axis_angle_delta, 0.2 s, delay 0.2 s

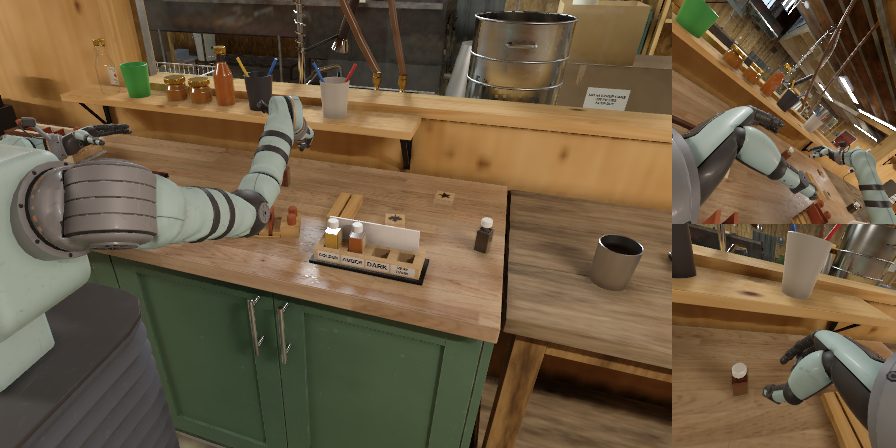R 714 -209 1045, 27 45 -85, 86 -51 0, 23, tips 13 15 104, 13 64 105, 6 36 62. L 490 161 1126, 10 -99 5, -99 -10 -1, 81, tips 13 10 103, 18 -89 104, 3 -89 105. Base. Camera -340 -650 1494, 82 25 -51, 29 -96 0

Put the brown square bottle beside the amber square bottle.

right position: 1.4 1.3 -0.4; rotation: 0.01 -0.18 -0.98 1.5; gripper: 2.3; thumb: 0.0 0.0 0.0; middle: 0.0 0.0 0.0
left position: 0.0 0.0 0.0; rotation: 0.46 -0.82 -0.34 0.1
